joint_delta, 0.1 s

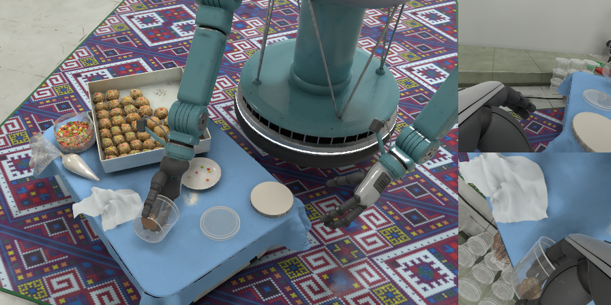R joints 31 -3 7 45 2 -1 173, 603 -262 76, 99 -6 -9, -9 1 -100, 31, tips 15 24 124, 21 69 125, 4 70 125. L joints 32 19 -65 43 27 28 61, 420 87 38, 3 -75 -66, -100 -4 0, 92, tips 15 7 124, 21 -100 125, 4 -100 125. Torso joints 23. Camera 1102 39 851, -67 -18 -72, -28 96 2

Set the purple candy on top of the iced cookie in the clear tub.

R496502496499503514501485t500507499i500496499m500497499 L500500500500500500500499t500500500i500500500m500500500
